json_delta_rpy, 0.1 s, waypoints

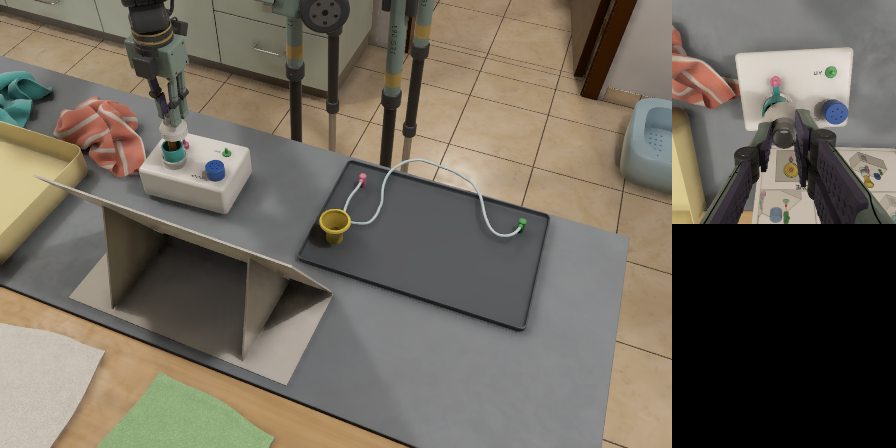R 697 -81 198, 0 1 -100, -5 100 1, 21. Camera 1402 551 938, -60 -26 -76, -41 91 2

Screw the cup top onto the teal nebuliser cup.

{"arm": {"position": {"x": 3.6, "y": -10.4, "z": -6.9}, "rotation": {"roll": -0.5, "pitch": 0.0, "yaw": 0.3}, "grip": 0.00}}
